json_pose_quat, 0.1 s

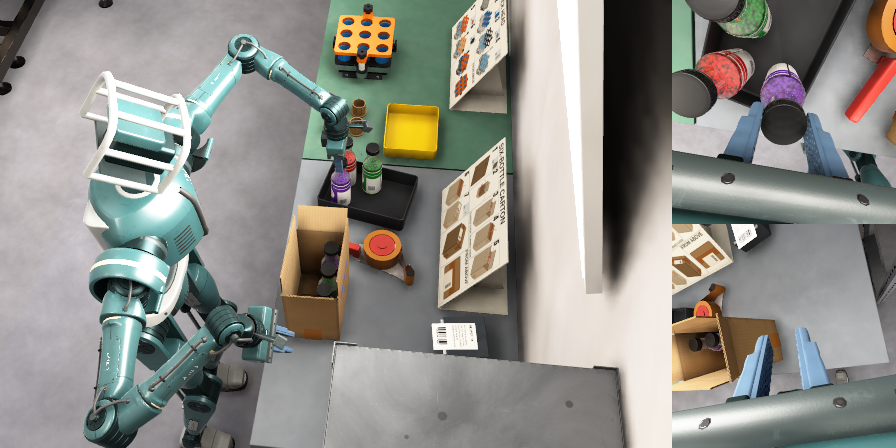R 410 -295 1222, 48 30 -82, 0 -94 -34, 24. L 451 373 1049, 6 0 -100, -3 -100 0, 39. Base. Camera 631 -1033 2703, -8 58 -81, 99 11 -2
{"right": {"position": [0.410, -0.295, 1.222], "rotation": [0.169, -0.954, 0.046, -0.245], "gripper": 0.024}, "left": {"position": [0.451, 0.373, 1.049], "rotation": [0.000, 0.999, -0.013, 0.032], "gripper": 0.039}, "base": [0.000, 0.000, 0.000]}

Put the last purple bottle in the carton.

{"right": {"position": [0.409, -0.295, 1.222]}, "left": {"position": [0.450, 0.371, 1.090], "rotation": [0.008, 0.999, -0.013, 0.035], "gripper": 0.029}}
